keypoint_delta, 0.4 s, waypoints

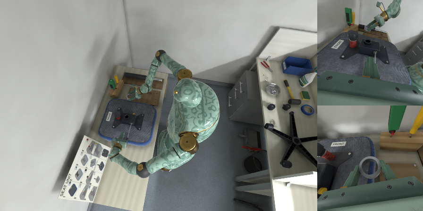R -205 1386 819, -74 67 -4, -5 0 100, 57. L -230 1349 453, 16 38 91, 99 1 -17, 0. Base. Camera 1517, 4 88 47, 100 -4 0

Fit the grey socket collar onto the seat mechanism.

R489462358514501482494501459 L500500500 B500500500
